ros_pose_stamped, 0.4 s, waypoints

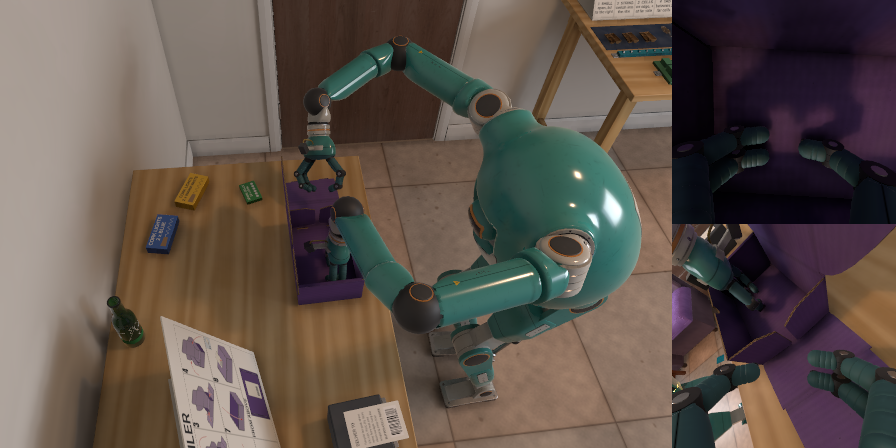R 532 -167 77, 2 70 -72, 81 -43 -39, 45, tips 0 -32 130, 12 30 131, -12 30 131. L 529 40 3, 14 2 -99, 4 -100 -1, 27, tips 0 23 129, 12 -22 130, -12 -22 129. Base. Camera 639 790 1172, -10 -61 -79, -99 12 3
right_pose: {position: {x: 0.5319, y: -0.1672, z: 0.0766}, orientation: {x: -0.826, y: -0.421, z: -0.181, w: 0.329}}
right_gripper: {position: 0.0452}
right_thumb: {thumb_x: 0.0000, thumb_y: -0.0319, thumb_z: 0.1297}
right_index: {index_x: 0.0115, index_y: 0.0304, index_z: 0.1306}
right_middle: {middle_x: -0.0115, middle_y: 0.0304, middle_z: 0.1308}
left_pose: {position: {x: 0.5292, y: 0.0395, z: 0.0026}, orientation: {x: -0.997, y: -0.021, z: -0.070, w: 0.007}}
left_gripper: {position: 0.0273}
left_thumb: {thumb_x: 0.0000, thumb_y: 0.0227, thumb_z: 0.1290}
left_index: {index_x: 0.0115, index_y: -0.0219, index_z: 0.1305}
left_middle: {middle_x: -0.0115, middle_y: -0.0217, middle_z: 0.1291}
base: {forward: 0.0000, left: 0.0000, turn_left: 0.000}

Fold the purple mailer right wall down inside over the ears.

right_pose: {position: {x: 0.5251, y: -0.2075, z: 0.0553}, orientation: {x: -0.927, y: -0.281, z: -0.091, w: 0.232}}
right_gripper: {position: 0.0456}
right_thumb: {thumb_x: 0.0000, thumb_y: -0.0319, thumb_z: 0.1296}
right_index: {index_x: 0.0115, index_y: 0.0305, index_z: 0.1305}
right_middle: {middle_x: -0.0115, middle_y: 0.0301, middle_z: 0.1304}
left_pose: {position: {x: 0.5291, y: 0.0395, z: -0.0054}, orientation: {x: -0.997, y: -0.021, z: -0.070, w: 0.007}}
left_gripper: {position: 0.0286}
left_thumb: {thumb_x: 0.0000, thumb_y: 0.0229, thumb_z: 0.1292}
left_index: {index_x: 0.0115, index_y: -0.0222, index_z: 0.1306}
left_middle: {middle_x: -0.0115, middle_y: -0.0222, middle_z: 0.1309}
